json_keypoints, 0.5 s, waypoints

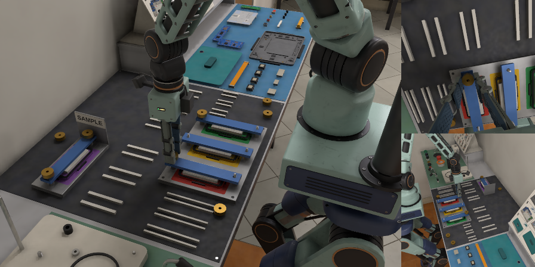R 366 98 850, 0 0 -100, 10 -100 0, 27. Base. Camera 22 748 1477, 30 -73 -62, -92 -38 0
{"arm": {"points": [366.1, 98.3, 970.5, 363.9, 121.0, 850.4, 368.3, 74.6, 850.6]}, "base": [0.0, 0.0, 0.000]}

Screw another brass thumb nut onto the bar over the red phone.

{"arm": {"points": [366.1, 98.3, 967.6, 372.6, 114.4, 847.4, 360.4, 79.4, 847.8]}, "base": [0.2, 0.0, 0.000]}
